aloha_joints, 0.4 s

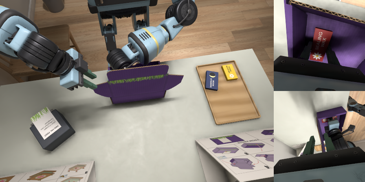R joints 92 43 -85 91 102 -72 -44, 502 -159 231, 0 42 -91, -100 1 1, 30. L joints 62 -3 -74 65 50 -88 62, 433 -63 19, -1 -2 -100, 2 100 -2, 44. Torso joints 510. Base. Camera 820 -48 784, -42 5 -91, 16 99 -2
[1.079, -0.055, -1.299, 1.137, 0.869, -1.527, 1.088, 0.40, 1.608, 0.745, -1.484, 1.586, 1.782, -1.252, -0.768, 0.27, 0.510, 0.000, 0.000, 0.000]

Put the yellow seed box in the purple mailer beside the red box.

[1.086, -0.051, -1.292, 1.156, 0.873, -1.545, 1.095, 0.54, 1.608, 0.745, -1.484, 1.586, 1.782, -1.252, -0.768, 0.27, 0.510, 0.000, 0.000, 0.000]
